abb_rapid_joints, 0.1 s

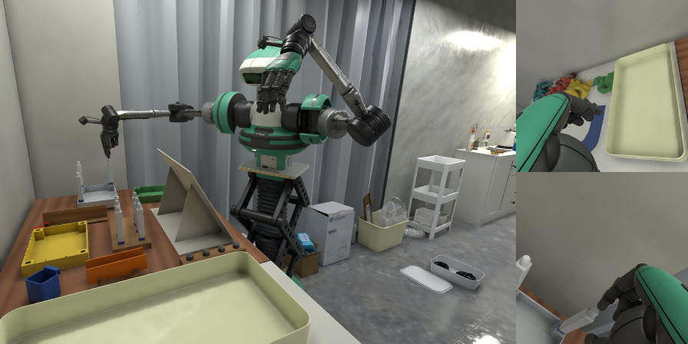R joints -9 87 15 84 -131 102 -75, 348 -688 203, -3 -3 -100, -43 -90 4, 17, tips 14 24 125, 15 70 126, 6 43 74, -10 40 66, -21 39 60. L joints 91 49 -40 103 66 -110 38, 499 239 462, 1 0 -100, -100 0 -1, 96, tips 15 12 123, 21 -106 124, 4 -106 125, -13 -107 122, -28 -104 102. Torso joints 273. Base. Camera 1134 553 479, -85 -47 -25, -49 87 4
T_ROB_R: MoveAbsJ [-9.5,86.7,14.9,84.2,-130.9,102.2,-75.4], vmax, fine, tool0;
T_ROB_R: g_MoveTo 17.2;
T_ROB_R: Set_thumb [14.4,24.4,124.7];
T_ROB_R: Set_index [15.1,70.3,125.7];
T_ROB_R: Set_middle [6.0,42.9,73.7];
T_ROB_R: Set_ring [-9.7,39.9,66.0];
T_ROB_R: Set_little [-21.5,38.8,59.7];
T_ROB_L: MoveAbsJ [90.6,48.7,-40.1,103.1,66.5,-109.6,38.5], vmax, fine, tool0;
T_ROB_L: g_MoveTo 96.0;
T_ROB_L: Set_thumb [15.1,12.0,123.1];
T_ROB_L: Set_index [21.1,-105.7,124.2];
T_ROB_L: Set_middle [4.0,-106.2,125.3];
T_ROB_L: Set_ring [-12.5,-106.9,121.5];
T_ROB_L: Set_little [-28.1,-104.4,102.2];
Set_torso [272.9];
Set_base [0.0,0.0,0.0];

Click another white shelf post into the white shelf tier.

T_ROB_R: MoveAbsJ [-10.1,91.1,11.5,91.2,-126.1,98.4,-74.3], vmax, fine, tool0;
T_ROB_R: Set_thumb [14.5,24.4,124.7];
T_ROB_R: Set_index [14.9,69.6,125.7];
T_ROB_R: Set_middle [5.7,43.4,73.7];
T_ROB_R: Set_ring [-9.8,40.7,66.3];
T_ROB_R: Set_little [-21.3,38.8,59.8];
T_ROB_L: MoveAbsJ [90.5,48.7,-40.1,103.1,66.5,-109.5,38.5], vmax, fine, tool0;
Set_base [-0.1,0.1,0.0];
